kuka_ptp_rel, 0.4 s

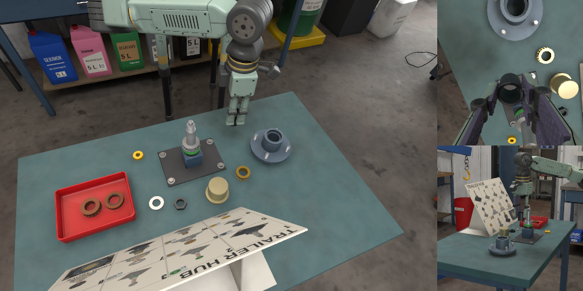R joints 50 112 -71 102 -64 103 -30, 671 50 161, 0 0 -100, 100 -2 0, 31. Torso joints 607. Base. Camera 1107 -88 642, -57 14 -81, 15 99 7

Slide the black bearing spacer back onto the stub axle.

PTP_REL {A1 3.51, A2 2.03, A3 3.43, A4 -10.22, A5 0.04, A6 7.14, A7 -10.86}
GRIP(20.6)
